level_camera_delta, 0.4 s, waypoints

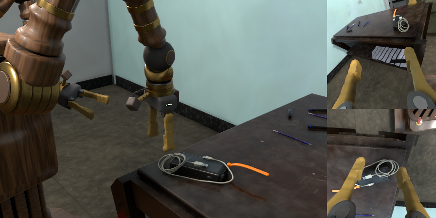R -18 392 786, -1 100 1, -47 -1 88, 70. L -222 405 1047, 91 33 -26, -30 9 -95, 94. Camera 518, -1 37 93, 100 3 0

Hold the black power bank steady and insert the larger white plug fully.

R536488514500546501487 L583518432499502500499
